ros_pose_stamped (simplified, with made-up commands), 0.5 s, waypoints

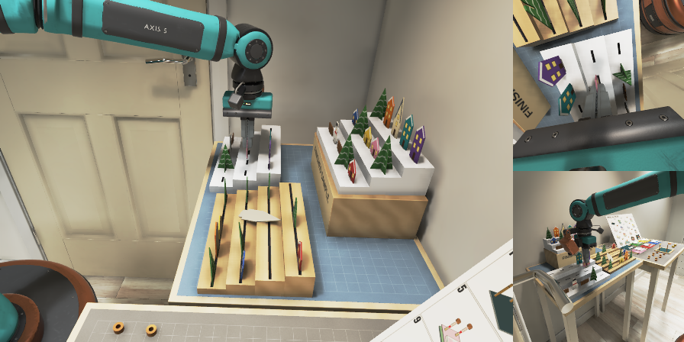R 586 455 99, 0 0 -100, -96 -27 0, 1. Camera 837 -242 475, -26 81 -53, 95 32 2
pose: {position: {x: 0.5861, y: 0.4552, z: 0.0994}, orientation: {x: 0.796, y: -0.605, z: 0.002, w: 0.002}}
gripper: {position: 0.0008}

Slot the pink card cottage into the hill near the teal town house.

pose: {position: {x: 0.5854, y: 0.4581, z: 0.0877}, orientation: {x: 0.797, y: -0.604, z: -0.001, w: 0.000}}
gripper: {position: 0.0000}
